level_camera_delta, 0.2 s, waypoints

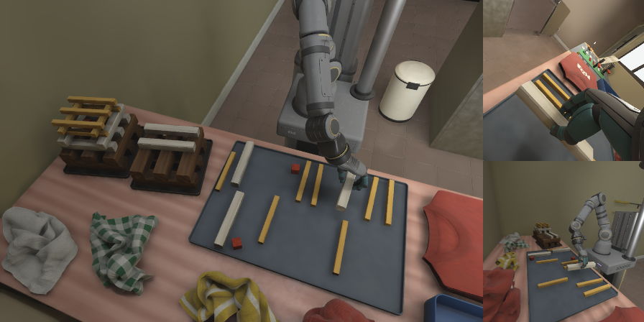R 276 718 461, 0 100 0, 91 0 -40, 20, tips 13 24 104, 17 57 105, 3 57 105. Base. Camera 790, -3 80 60, 100 3 0

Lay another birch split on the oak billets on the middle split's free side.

R438475508500517500485t501519494i500487496m500494498 B500500500
